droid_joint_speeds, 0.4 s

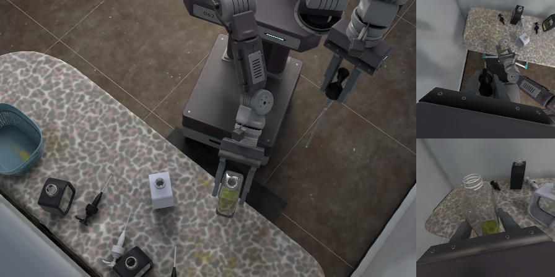R joints -40 64 74 72 -32 132, 639 132 814, 86 6 -51, 8 -100 0, 63. L joints 17 21 38 7 105 146, 456 275 1180, 30 -3 -95, -33 -94 -7, 32. Torso joints 547. Camera 1037 195 2107, -38 -12 -92, -36 93 2

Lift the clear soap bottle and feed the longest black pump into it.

[0.00, -0.01, 0.02, -0.03, -0.01, 0.04, 0.52, 0.00, 0.00, 0.00, 0.00, 0.00, 0.00, 0.77, 0.000]
